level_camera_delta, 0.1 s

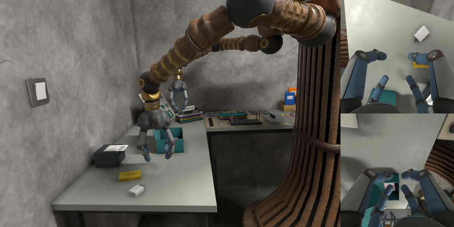R 41 261 1372, -1 97 -26, 67 -19 -72, 39, tips 0 -29 179, 29 0 179, 0 29 179, -30 0 179. L -79 328 799, 0 100 1, -60 1 -80, 86, tips 0 53 179, 53 0 179, 0 -53 179, -53 0 179. Base. Camera 1236, -2 21 98, 100 8 0

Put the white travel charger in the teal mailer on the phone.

R500500500500500500501t500500500i500500500m500501500r500499500 L465512453499497501501t500500500i499500500m500500500r500500500 B500500500
